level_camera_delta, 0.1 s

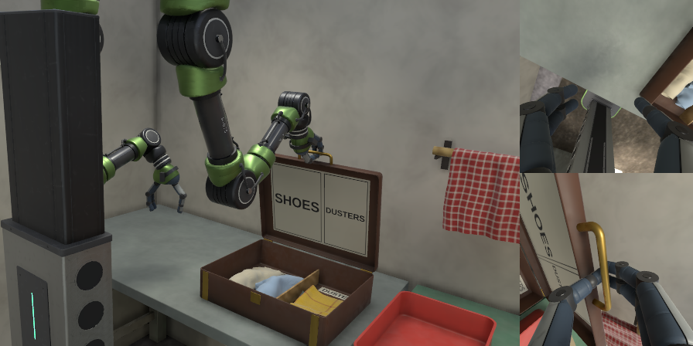R 202 267 1465, 52 46 72, 27 -89 37, 0, tips 0 -7 145, 12 2 144, -12 2 144. L -298 489 1487, 0 100 0, 98 0 -19, 80, tips 0 49 145, 12 -48 146, -12 -48 146. Base. Camera 1532, 1 23 97, 100 -5 0

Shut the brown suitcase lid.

R488500483501500500500t500511495i500495498m500496498 L500500499500500500501t500501500i500500500 B500500500
